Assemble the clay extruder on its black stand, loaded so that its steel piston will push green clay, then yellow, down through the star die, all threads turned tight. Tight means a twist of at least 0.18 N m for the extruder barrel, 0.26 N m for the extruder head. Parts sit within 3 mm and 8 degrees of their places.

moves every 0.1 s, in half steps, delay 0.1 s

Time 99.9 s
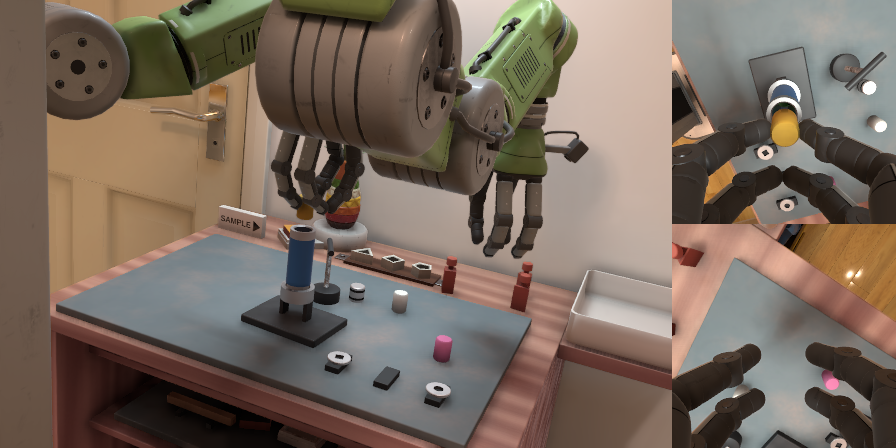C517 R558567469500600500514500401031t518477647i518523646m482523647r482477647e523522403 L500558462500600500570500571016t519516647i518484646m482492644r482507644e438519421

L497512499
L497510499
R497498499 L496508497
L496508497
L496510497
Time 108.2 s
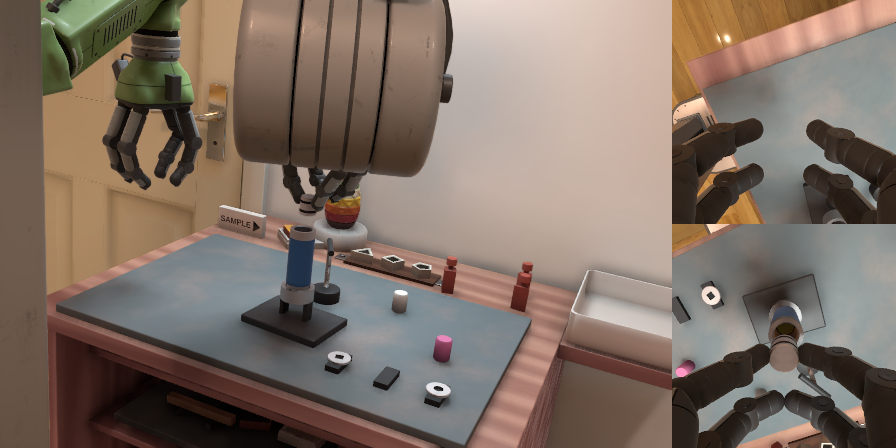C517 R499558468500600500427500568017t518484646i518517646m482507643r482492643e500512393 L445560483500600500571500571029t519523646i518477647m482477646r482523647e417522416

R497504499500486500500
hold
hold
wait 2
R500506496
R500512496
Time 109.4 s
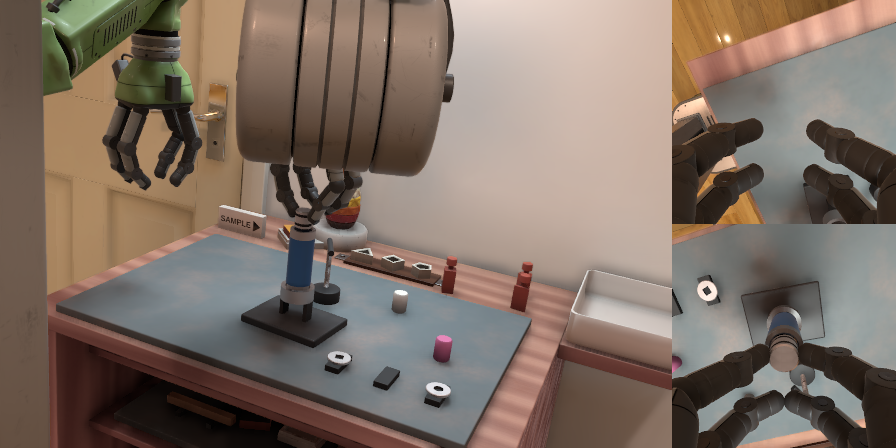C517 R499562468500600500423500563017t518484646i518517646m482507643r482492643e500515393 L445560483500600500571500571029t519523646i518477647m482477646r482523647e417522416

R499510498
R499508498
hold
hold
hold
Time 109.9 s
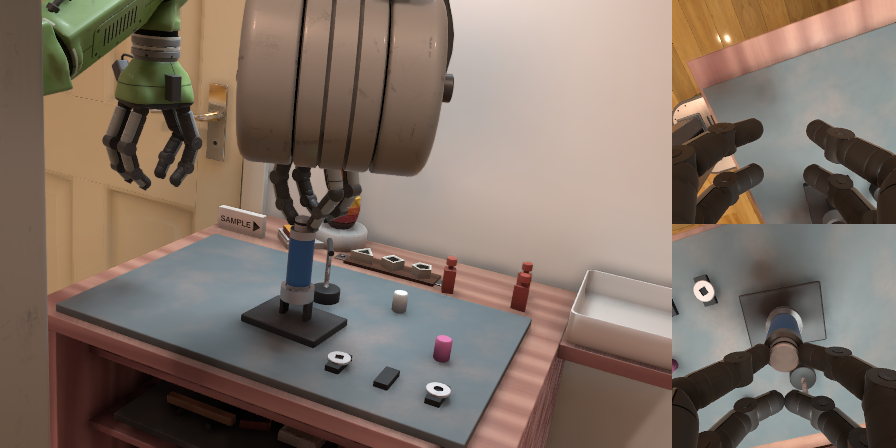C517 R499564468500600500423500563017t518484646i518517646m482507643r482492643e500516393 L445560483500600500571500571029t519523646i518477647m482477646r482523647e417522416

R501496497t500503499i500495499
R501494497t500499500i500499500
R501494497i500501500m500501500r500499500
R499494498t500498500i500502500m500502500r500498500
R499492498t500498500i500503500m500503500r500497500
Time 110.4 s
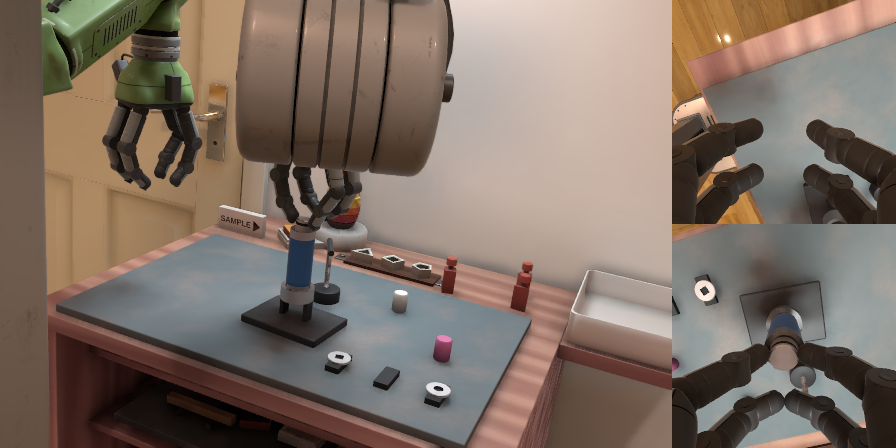C517 R499563468500600500423500563019t518483646i518518646m482508643r482492643e500516393 L445560483500600500571500571029t519523646i518477647m482477646r482523647e417522416

R501492497t500494500i500507500m500512502r500489502
Ri500505500m500513502r500488502
Ri500503500m500511502r500489502
R499498498m500507501
Rm500504501r500496501
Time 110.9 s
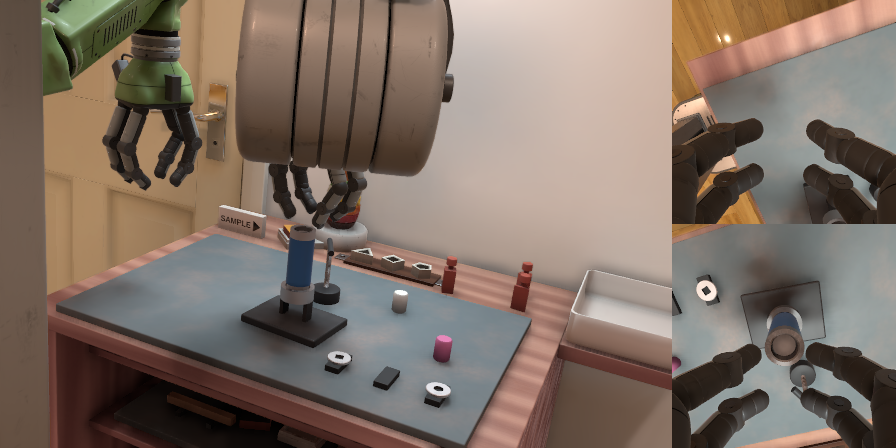C517 R499562468500600500423500563031t518477646i518523646m482521646r482479646e500515393 L445560483500600500571500571029t519523646i518477647m482477646r482523647e417522416

R499498498500496500500t500497500i500503500m500505501r500495501
R501494502501484502500t500491500i500509500m500509501r500490501
R505492509501470502500t500487500i500513500m500514500r500486500
R512502526500462500500t500489500i500511500m500511500
R516520541500460500500r500493500
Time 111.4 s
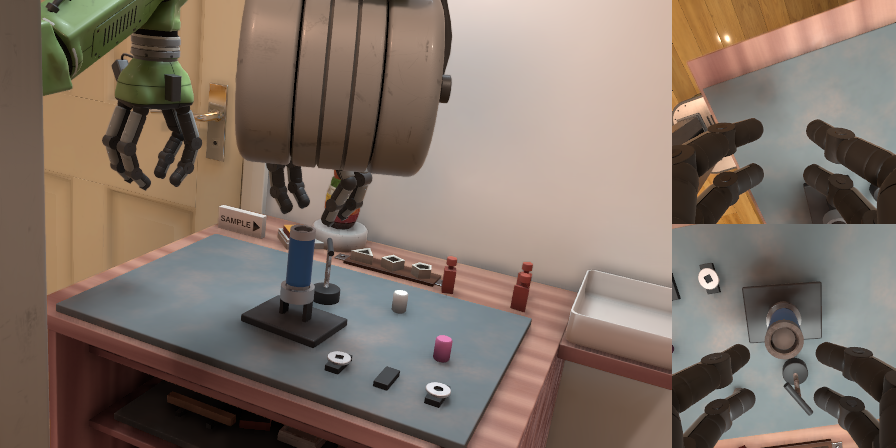C517 R500562471500600500412500548053t518465646i518534646m482534646r482466646e500515396 L445560483500600500571500571029t519523646i518477647m482477646r482523647e417522416

R519534556502460499500m500503500
R521540559502460499500
R520538553502460499500
R516532541502460499500
R510522526503466501500
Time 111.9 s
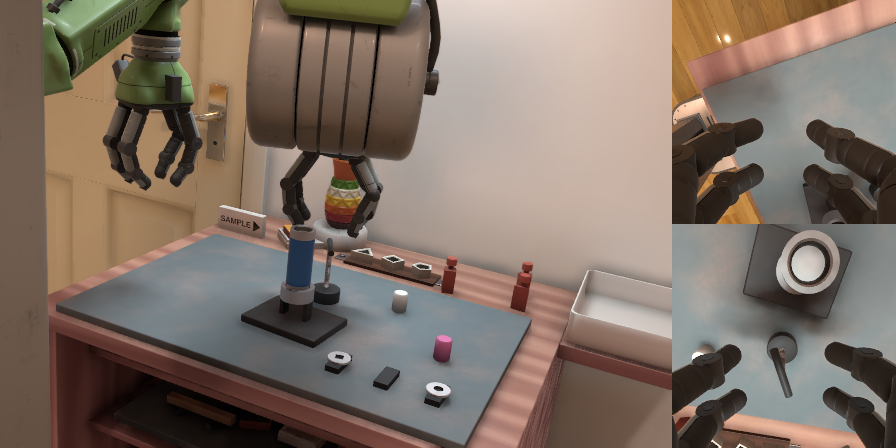C517 R505572485500600499401500514058t518463646i518537646m482537646r482463647e502518409 L445560484500600500571500571029t519523646i518477647m482477646r482523647e417522416

R505512513503468501500
R502504504503444501500
R502500499502414499500
R502498499502398499500
R499498498502396499500
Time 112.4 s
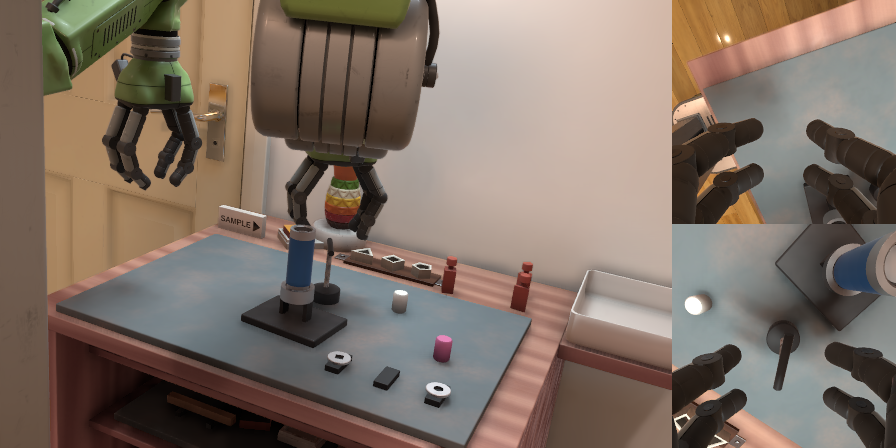C517 R506573487500600500411500455058t518463646i518537646m482537646r482463647e502520411 L445560483500600500571500571029t519523646i518477647m482477646r482523647e417522416

R501500497500394500500
R501500497500400500500
R501498497500436500500
hold
hold
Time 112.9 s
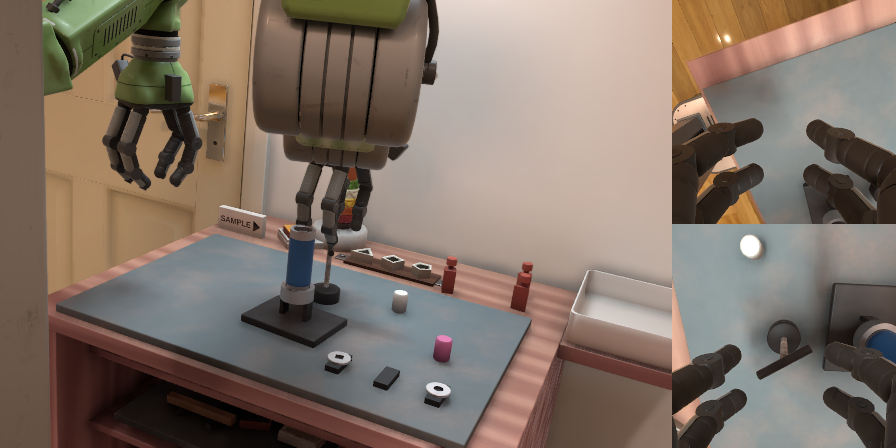C517 R506573487500600500457500410058t518463646i518537646m482537646r482463647e502522411 L445560483500600500571500571029t519523646i518477647m482477646r482523647e417522416

hold
R499510498t500505500i500495500m500495500r500505500
R499524498t500510500
R501546497t500505500m500495500r500505500
R501562497t500505500i500495500m500495500r500505500
R501570497t500503500i500495500m500495500r500505500
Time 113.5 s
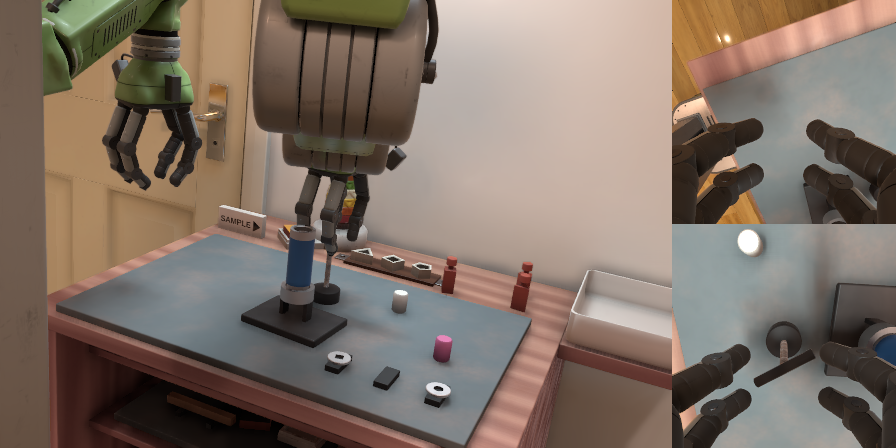C517 R506580487500600499457499410047t518470646i518532646m482533646r482468647e502525411 L445560483500600500571500571029t519523646i518477647m482477646r482523647e417522416

R499564498i500495500m500495500
R499554498t500503499i500495499m500495499r500505499
R500544496t500501500i500499500m500498500r500501500
R501528497
R501516497t500499501
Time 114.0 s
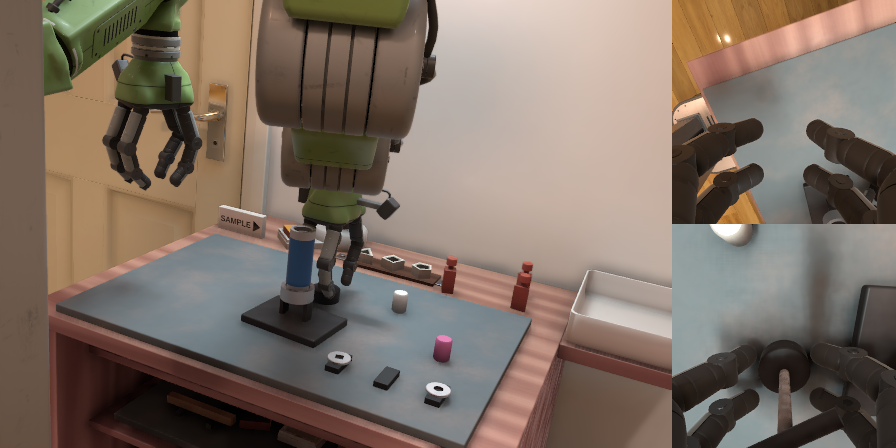C517 R506595487500600499457499410037t518474646i518527646m482527646r482473646e502528410 L445560483500600500571500571029t519523646i518477647m482477646r482523647e417522416

R499506498
hold
hold
R501498497
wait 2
R501498497
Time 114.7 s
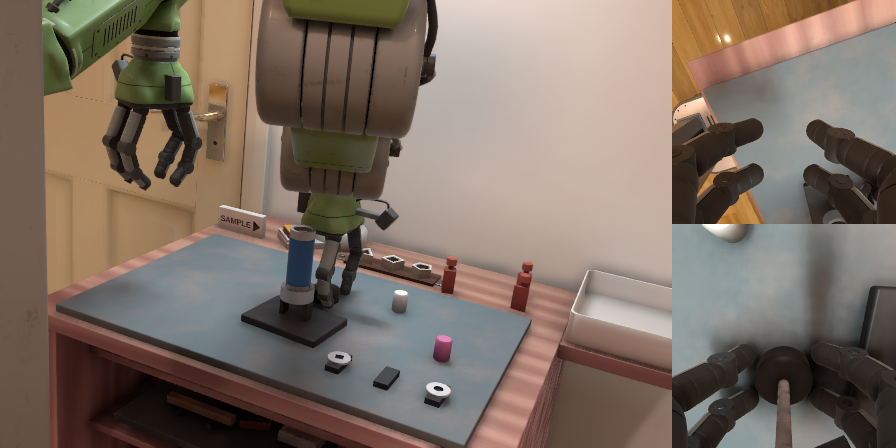C517 R506597487500600500457500410039t518473647i518527646m482527646r482473647e502529410 L445560483500600500571500571029t519523646i518477647m482477646r482523647e417522416

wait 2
R501498497t500506500i500495500m500495500r500506500
Rt500512500i500489500m500489500r500511500
Rt500512500i500489500m500488500r500512500
Rt500506500i500495500m500495500r500505500
Rt500502499r500502499
Rt500507497i500492497m500491497r500508497
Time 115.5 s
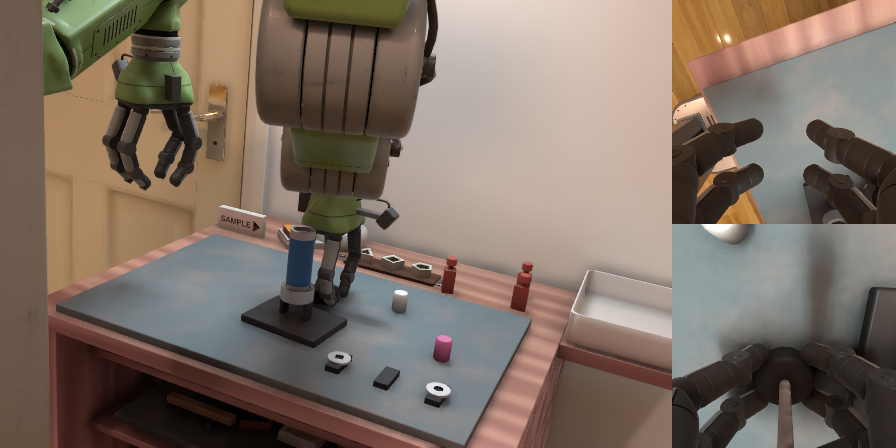C517 R506597487500600500457500410023t519482648i518520647m482520647r482480647e503529410 L445560483500600500571500571029t519523646i518477647m482477646r482523647e417522416

Rt500512495i500484494m500483493r500515494
Rt500514494i500481492m500480491r500519492
Ri500483493m500481492r500518493
R501494497i500484494
R501486497502490499500t499511496m500482493r500518493
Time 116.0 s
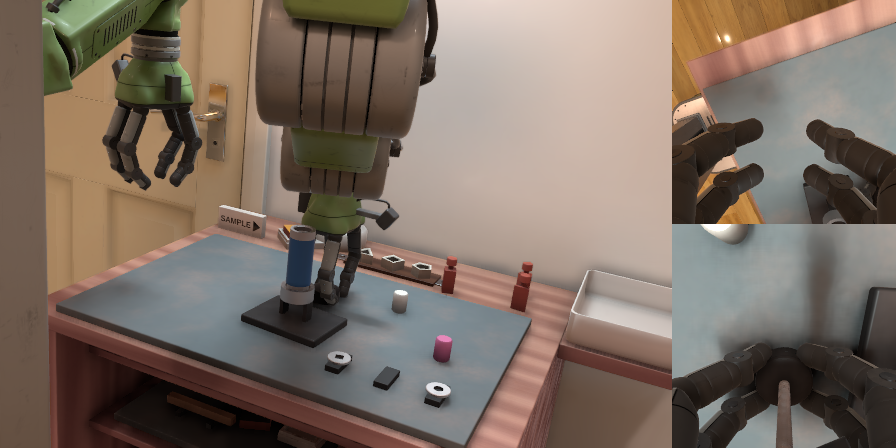C517 R506596487500600500457500410017t519485646i518517646m482518646r482482646e502529410 L445560483500600500571500571029t519523646i518477647m482477646r482523647e417522416

R501476497502474499500
R499458498500464500500
R499432498500460500500
R500412496500460500500
R497402490500460500500
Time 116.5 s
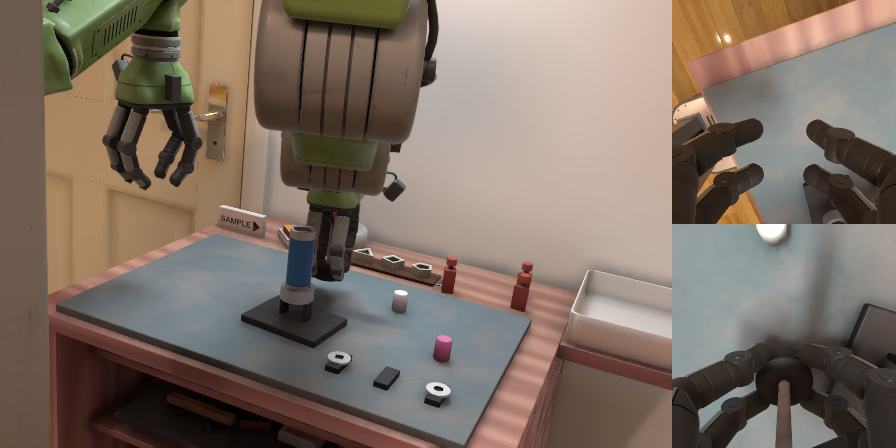C517 R506583487500600501485501401017t519485646i518517646m482518646r482482646e502526409 L445560483500600500571500571029t519523646i518477647m482477646r482523647e417522416

R492398481498460501500
R487402468498460501500
R481416449498460501500
R472436429499460498500
R467460420497460499500e488482436 Le501502502
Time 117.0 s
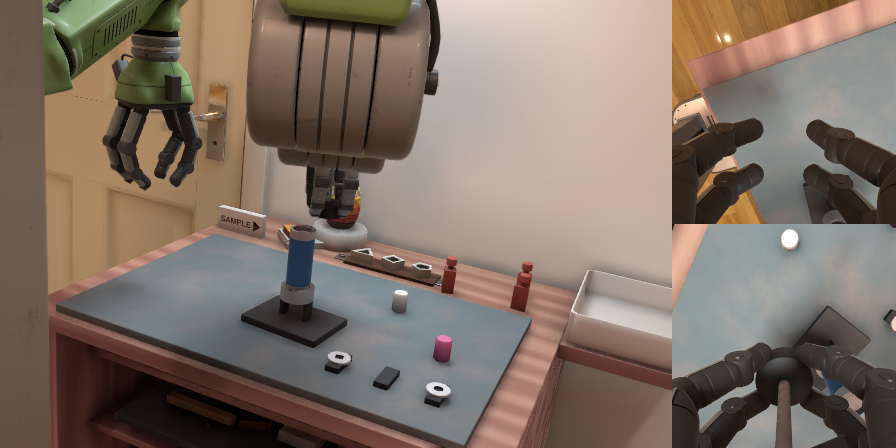C517 R502561477500600501521501402016t519485646i518517646m482518646r482482646e501521402 L445560484500600500571500571029t519523646i518477647m482477646r482523647e417522416

R468482424498460501500
R475500443498464501500
R488516466497470499500
R494516485497458499500
R497510495498432501500
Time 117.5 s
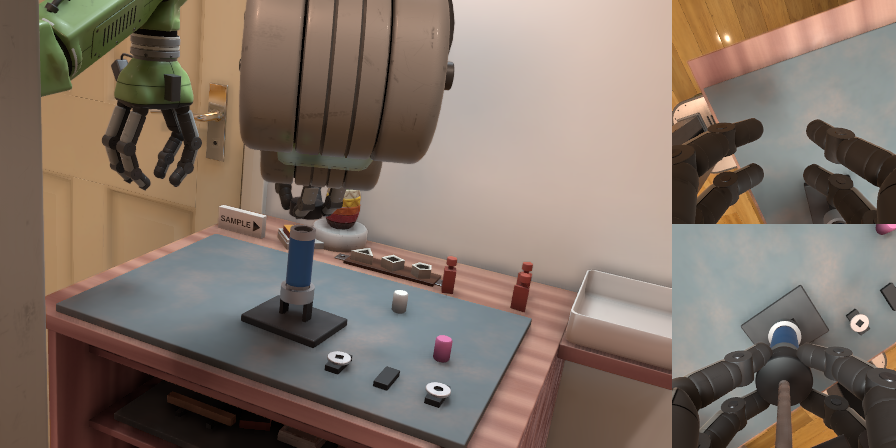C517 R496561465500600501553500415016t519485646i518517646m482518646r482482646e499523392 L445560483500600500571500571029t519523646i518477647m482477646r482523647e417522416

R499502498498434501500
R501498497500464500500
R500498496500490500500
hold
hold
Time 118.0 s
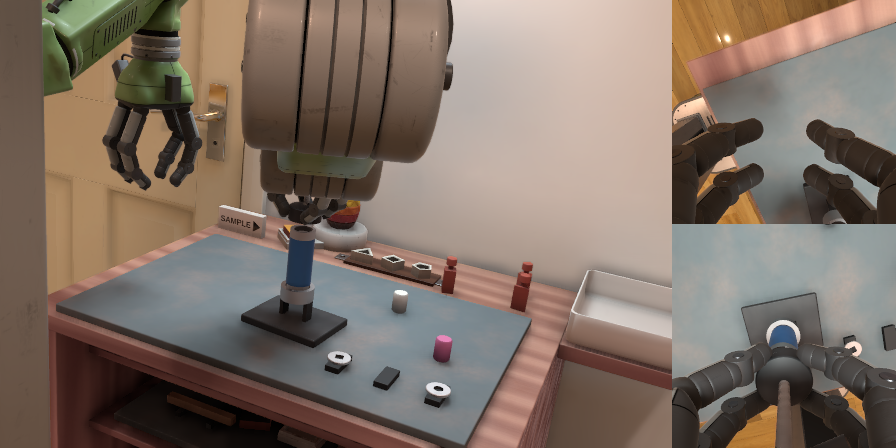C517 R496561465500600500576500435016t519485646i518517646m482518646r482482646e499524392 L445560483500600500571500571029t519523646i518477647m482477646r482523647e417522416

R499504498
R499510498
R499510498
R501510497
R501508497i501485494m501482493r501518493
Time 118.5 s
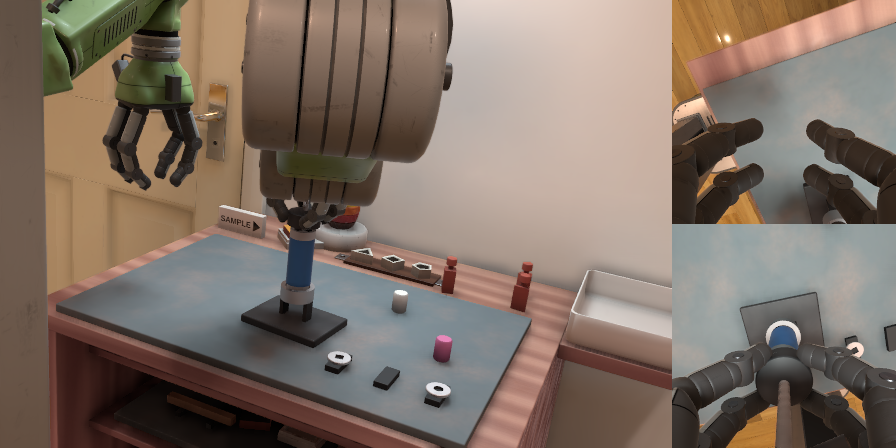C517 R496563465500600500576500435016t519485646i518517646m482518646r482482646e499526392 L445560483500600500571500571029t519523646i518477647m482477646r482523647e417522416

R501508497i501485494m501482493r501518493
R499508498i501485494m501482493r501518493
R498510496i501485494m501482493r501518493
R500508496i501485494m501482493r501518493
Ri501485494m501482493r501518492
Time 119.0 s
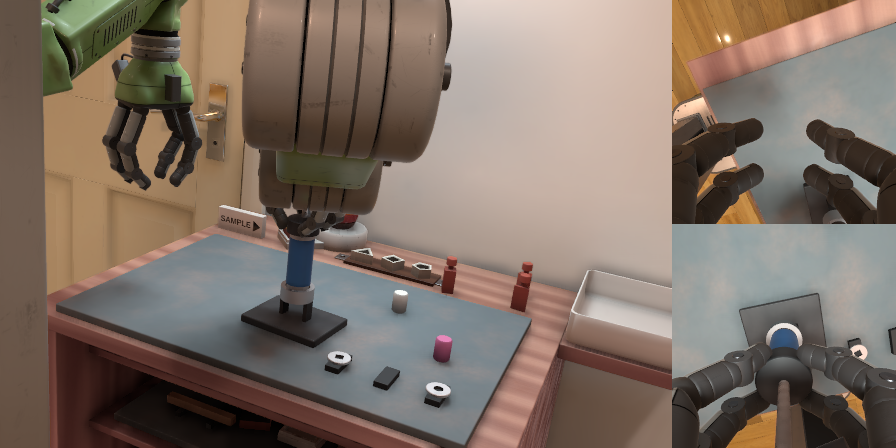C517 R496565465500600501576500435016t519484646i518517645m482518646r482482646e499527392 L445560483500600500571500571029t519523646i518477647m482477646r482523647e417522416

Rt498511496i502485495m502483494r502519493
Ri502485495m502483494r502519493
R500504496500506500500i502485495m502483494r502518493
R500506496500546500500i502485494m502483493r502518492
R502506495498588501500i502485495m502482493r502518493
R502508495498612501500i502485495m502482493r502518493
R500508496498616501500i502486495m502482493r502518493
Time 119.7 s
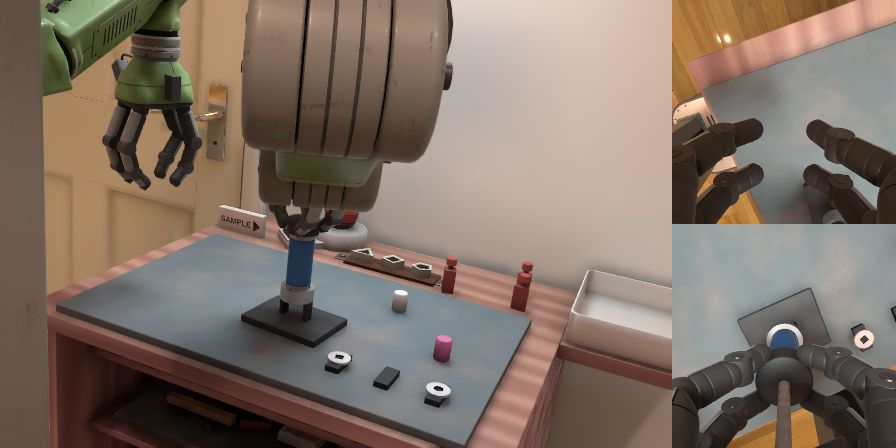C517 R496565465500600501544501410017t519484646i518517645m482518646r482482646e499524391 L445560483500600500571500571029t519523646i518477647m482477646r482523647e417522416

R500508496498616501500i502486495m502482493r502518493
R500508496498618501500i502485495m502482493r502518493
R500508496500618500500i502485495m502482493r502518493
R500508496500618500500i502485495m502482493r502518493
R500508496501618502500i502485495m502482493r502518493
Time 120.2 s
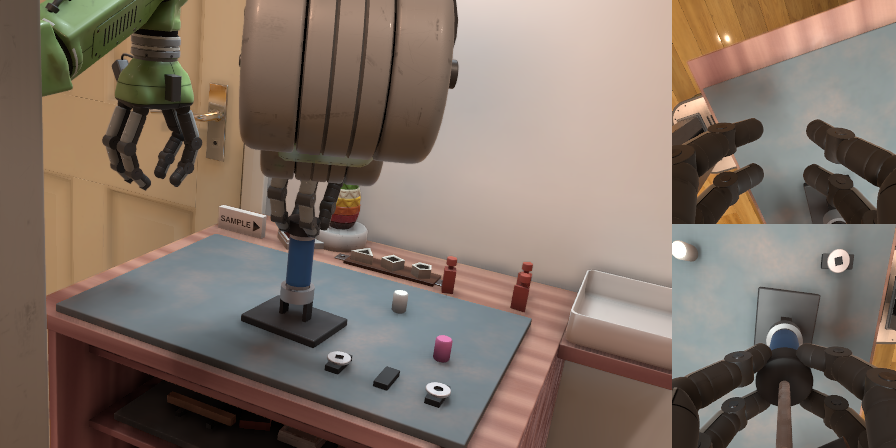C517 R496565465501600501445501417017t519484646i518517645m482518646r482482646e499519390 L445560483500600500571500571029t519523646i518477647m482477646r482523647e417522416

R500508496499618503500i502485495m502482493r502518493
R500508496498618501500i502485495m502482493r502518493
R500508496498618501500i502486495m502482493r502518493
R500508496500616500500i502486495m502482493r502518493e500494496
R500508496500616500500i502486495m502482493r502518493e501506497
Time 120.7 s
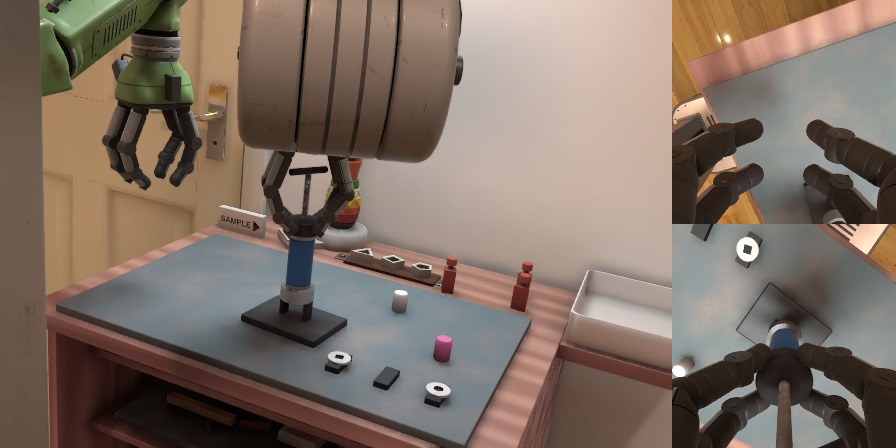C517 R496565465500600500400500506016t519484646i518517646m482518646r482482646e499514389 L445560483500600500571500571029t519523646i518477647m482477646r482523647e417522416

R501508497500618500500i502485495m502482493r502518493e501508497
R501508497500618500500i502486495m502482493r502518493e501506497
R501508497500618500500i502486495m502482493r502518493e501506497
R503508496500618500500i502486495m502482493r502518493e501502497
R503508496500618500500i502486495m502482493r502518493e501502497
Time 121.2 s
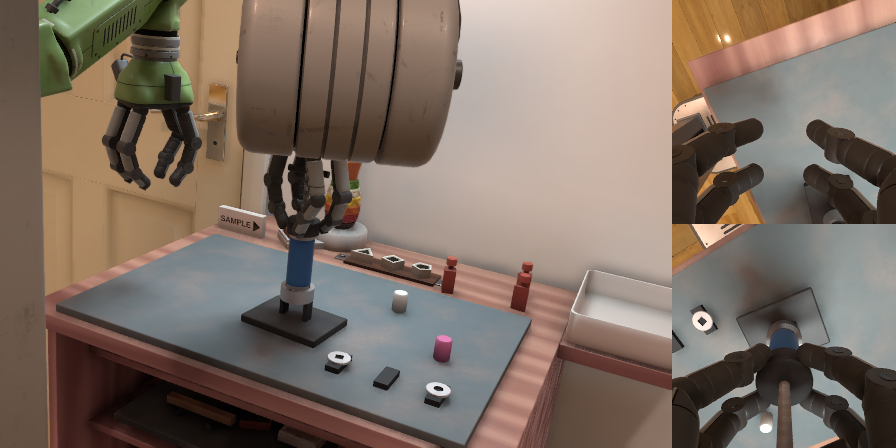C517 R496565465500600500455500589017t519484646i518517646m482518646r482482646e499514389 L445560483500600500571500571029t519523646i518477647m482477646r482523647e417522416

R503508496500618500500i502486495m502482493r502518493e501502497
R503508496500618500500i502486495m502482493r502518493e501506497
R503508496500618500500i502486495m502482493r502518493e501504497
R502508495500618500500i502486495m502482493r502518493e499504498
R502508495498618501500i502486495m502482493r502518493e499504498
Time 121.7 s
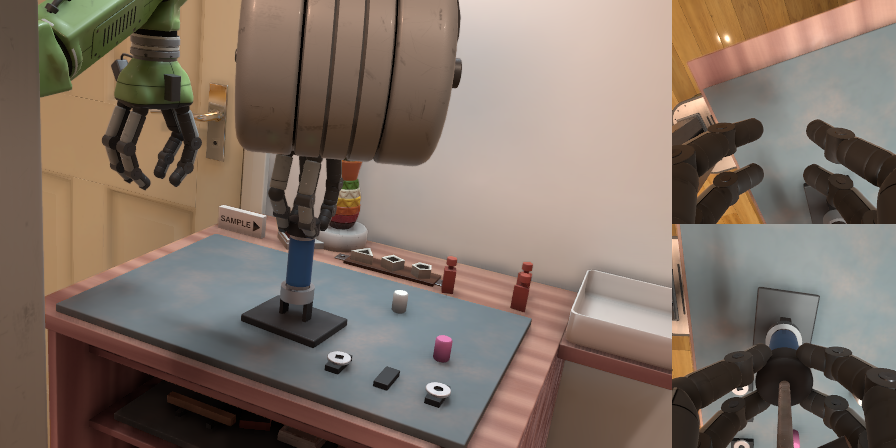C517 R496565465500600501555500584016t519484646i518517646m482518646r482482646e499514389 L445560483500600500571500571029t519523646i518477647m482477646r482523647e417522416

R502508495498616501500i502486495m502482493r502518493e500504500
R502508495498616501500i502486495m502482493r502518493e500506500
R502508495499618498500i502486495m502482493r502518493e499500498
R502508495499612498500i502486495m502482493r502518493
R502508495498574501500i502486495m502482493r502518493
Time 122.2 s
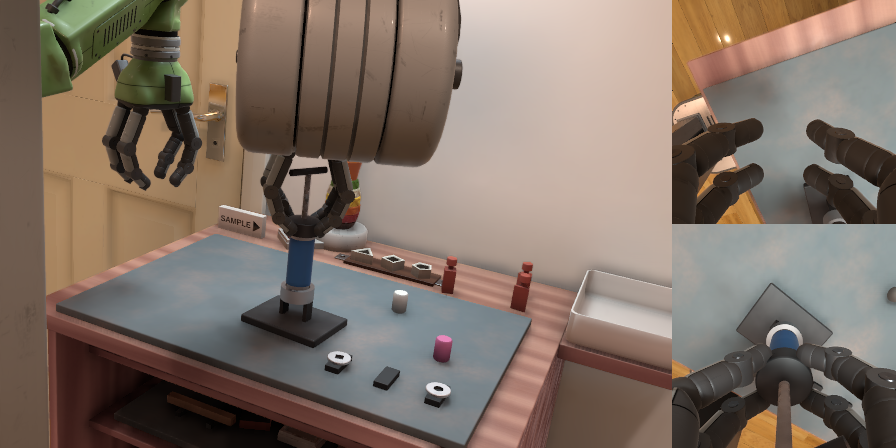C517 R496565465500600501600500496016t519484646i518517646m482518646r482482646e499514388 L445560483500600500571500571029t519523646i518477647m482477646r482523647e417522416

R502508495498532501500i502486495m502482493r502518493
Ri502486495m502482493r502518493
Ri502486495m502482493r502518493
Ri502486495m502482493r502518493
Ri502486495m502482493r502518493
Rt499508497i502489496m502486495r502514495
R502506495498498501500t500503499i501496499m501495499r501505499
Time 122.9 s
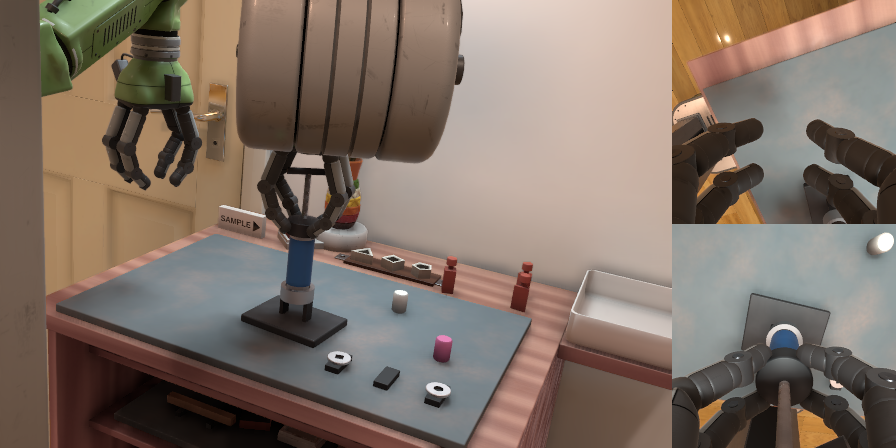C517 R496565465500600501596500473017t519484646i518517646m482518646r482482646e499513388 L445560483500600500571500571029t519523646i518477647m482477646r482523647e417522416

R502504495498494501500t500499500i500501500m500501500r500499500
R502502495499492498500t500499500i500501500m500501500r500499500e500510500
R502500495499484498500t500498500i500502500m500502500r500499500
R499500494500452500500t499498500i500502500m500502500r500499500
R499500494500418500500t499493500i500506500m500506500r500495500
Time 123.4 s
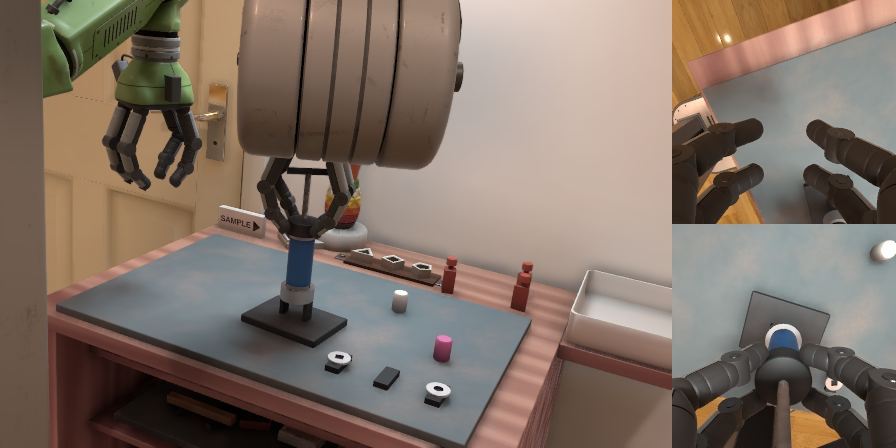C517 R496565465500600500600500490023t519481647i518520646m482521646r482479647e499514388 L445560483500600500571500571029t519523646i518477647m482477646r482523647e417522416

R500500496500396500500t499490499i500509500m500508500r500492499
R501500497500388500500t499490499i500510500m500506500r500494499e499522507 Le501498502
R501500497500384500500t500496500i500505500m500503500r500497500
R501500497500384500500t500500501i500500501
R500498500500384500500
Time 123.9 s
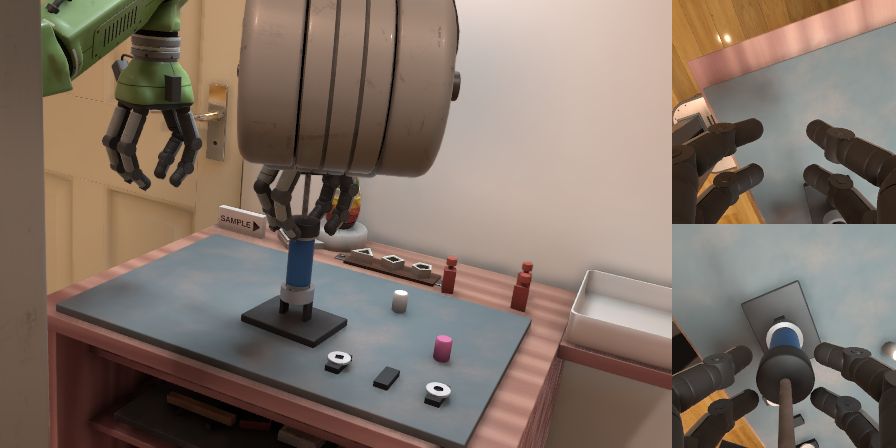C517 R496566465500600500563500578042t518471646i518529646m482527646r482472646e499519389 L445560483500600500570500571029t519523646i518477647m482477646r482523647e417522416

R500498500500384500500
R501498497500384500500t500501500i500499500
R500500496500384500500
R501498497502386499500
R499498498500386500500
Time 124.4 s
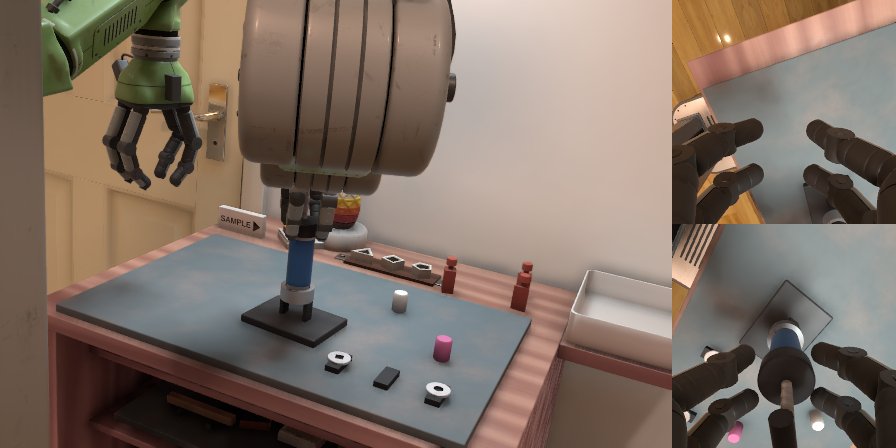C517 R496565465500600501464499593039t518473647i518527647m482527646r482473646e499523390 L445560483500600500571500571029t519523646i518477647m482477646r482523647e417522416

R499500498499384498500
R499500498500384500500e499504503
R501500497500384500500
R501500497500386500500e501498502
R501500497500384500500e501498502
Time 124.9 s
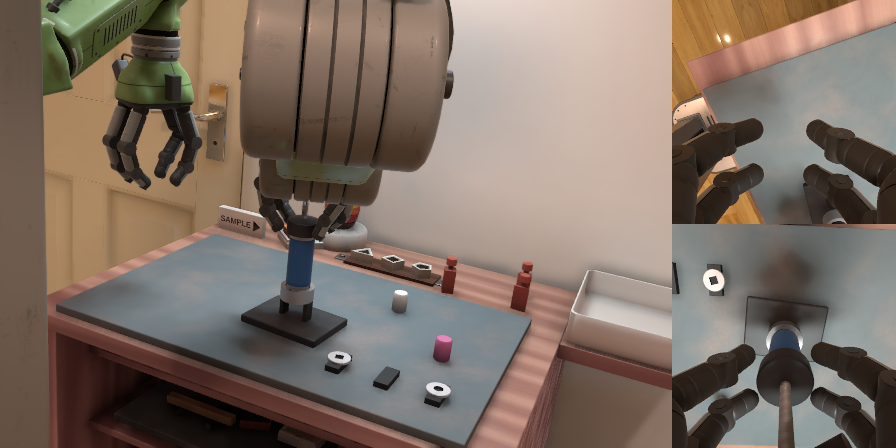C517 R496566465500600500401500516039t518473647i518527647m482527646r482473646e499525391 L445560483500600500571500571029t519523646i518477647m482477646r482523647e417522416

R501498497502384499500e501498502
R499498498502384499500e501502502
R499498498500386500500e501498502
R499498498500384500500e501498502
R501498497500384500500e501500502
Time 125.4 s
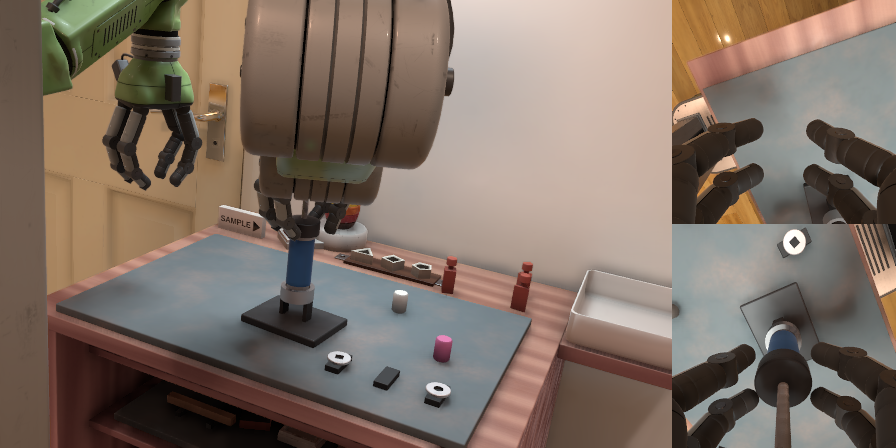C517 R496565465500600500436500423039t518473647i518527647m482527646r482473646e499524391 L445560483500600500571500571029t519523646i518477647m482477646r482523647e417521416

R501500497502384499500e501502502
R499498498502384499500e500500500
R499498498500384500500
R501498497500384500500
R501500497500384500500
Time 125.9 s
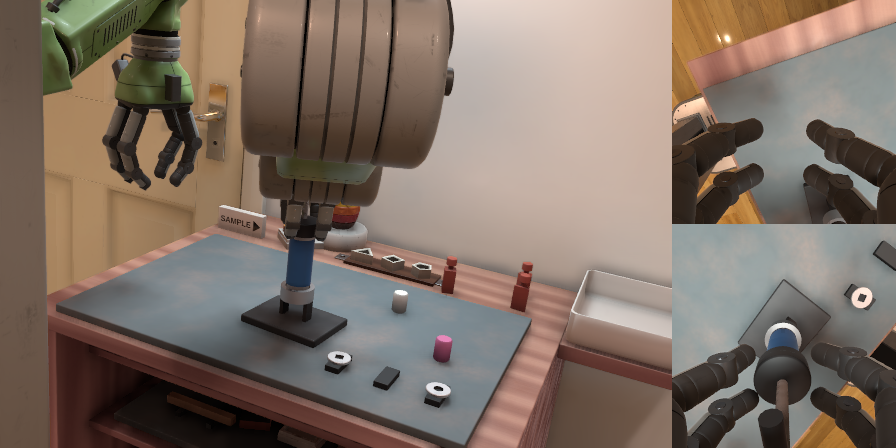C517 R496565465500600500535500406039t518473647i518527647m482527646r482473646e499526391 L445560483500600500571500571029t519523646i518477647m482477646r482523647e417522416

R501500497500392500500
R499500498500432500500
R501500497500474500500
hold
hold
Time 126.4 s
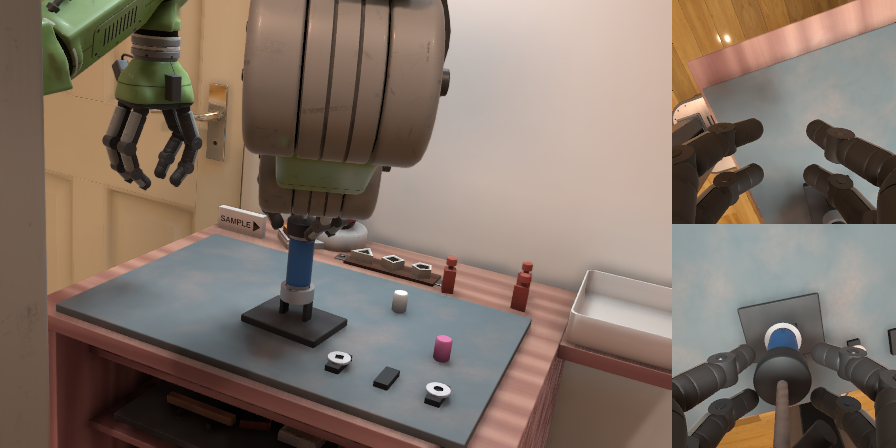C517 R496566465500600500577500436039t518473647i518527647m482527646r482473646e499528392 L445560483500600500571500571029t519523646i518477647m482477646r482523647e417522416

R498498496502504499500t500503500i500497500m500498500r500502500
R499498498500508500500t500509500i500491500m500492500r500508500
R501498497500510500500t500512500i500488500m500489500r500512500
R501500497500510500500t500505500i500493500m500489500r500511500
R501500497500512500500t500499499i500494500m500495500r500505500
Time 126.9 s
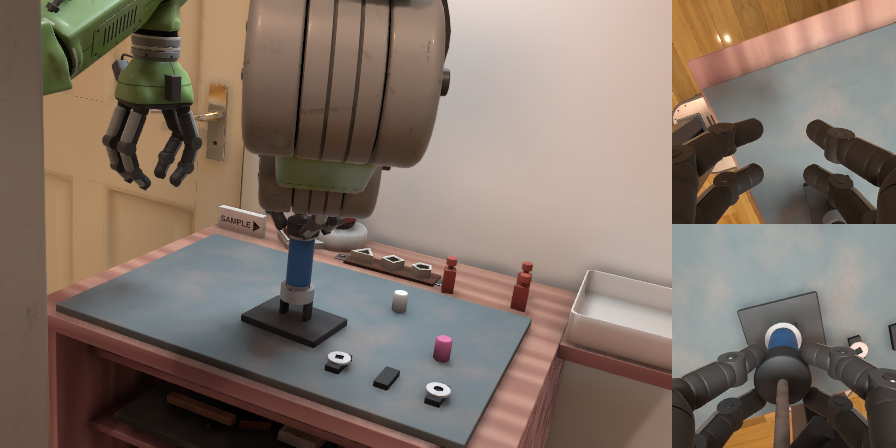C517 R496565465500600500572500431024t518480648i518519647m482519647r482481647e499528392 L445560483500600500571500571029t519523646i518477647m482477646r482523647e417522416

R500500496500520500500t500505498i500495498m500498499r500503499
R501500497500556500500t500510497i500488496m500491497r500509497
R501500497500592500500t500513496i500486494m500488495r500514494
R501502497500612500500t500512496i500485494m500487495r500515494
R501502497500616500500t500513496i500483494m500486495r500516494
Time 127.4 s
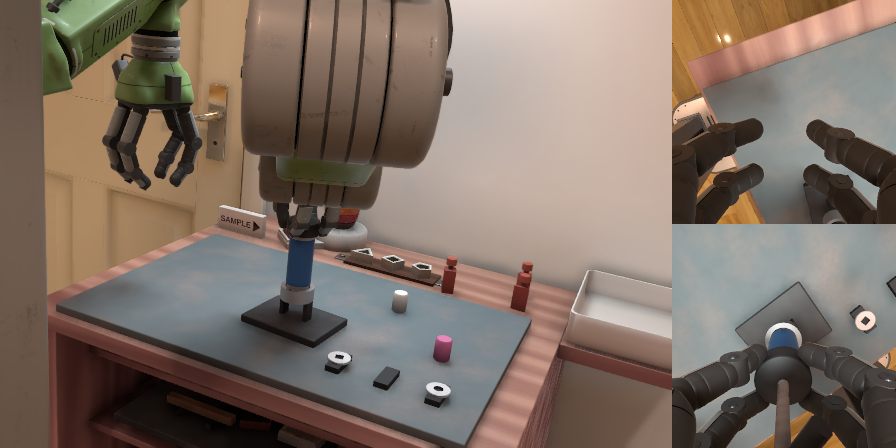C517 R496566465500600500522500402020t519482646i518518647m482517646r482482646e499525391 L445560483500600500571500571029t519523646i518477647m482477646r482523647e417522416

R500504496500616500500i500482493m500484494r500517494
R503506496500616500500t500514495i500481492m500483493r500518493
R503506496500616500500
R502506495500616500500
R502506495500616500500
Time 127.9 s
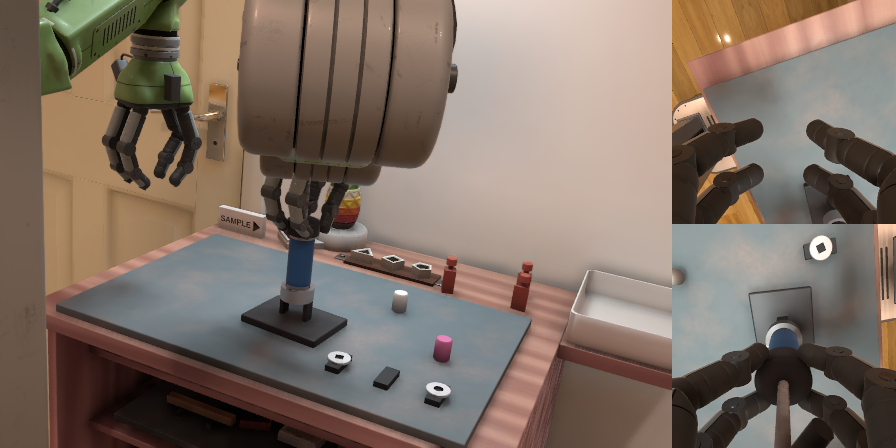C517 R496566465500600501427501432019t519483646i518517646m482517646r482483646e499519389 L445560483500600500571500571029t519523646i518477647m482477646r482523647e417522416

R502506495498614501500
R502506495498616501500
R502506495500616500500e501490497
R502506495500616500500
R502506495500616500500e501498497
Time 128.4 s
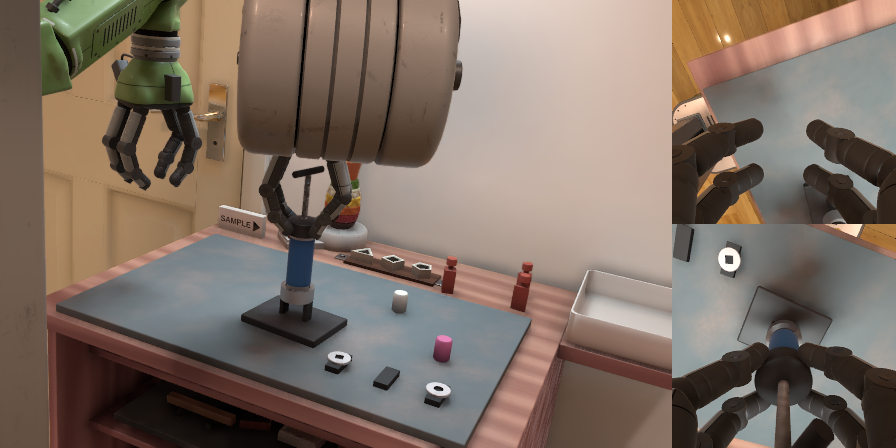C517 R496566465500600500404500529019t519483646i518517646m482517646r482483646e499515389 L445560483500600500571500571029t519523646i518477647m482477646r482523647e417522416

R502506495501616502500
R502506495499614503500e502500499
R502506495498616501500e501502502
R500506496500616500500e500506500
R500506496500616500500e500506500
